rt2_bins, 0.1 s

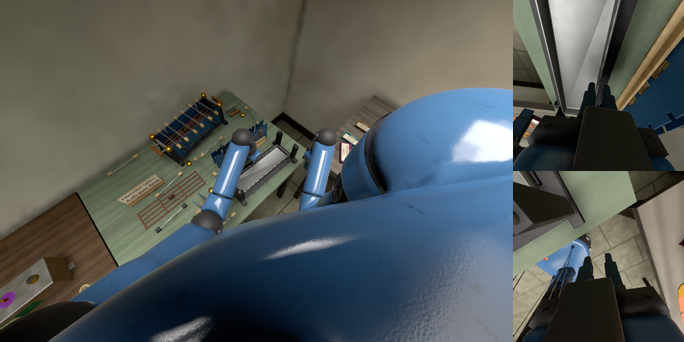R 326 -422 59, 0 0 -100, 0 -100 0, 24. L 462 -193 76, 8 -24 -97, 96 28 0, 14. Base. Camera 86 -26 799, 39 -18 -90, -42 -91 0

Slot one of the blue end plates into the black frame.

0 128 128 135 128 128 128 189 128 128 135 128 128 128 216 128 128 128
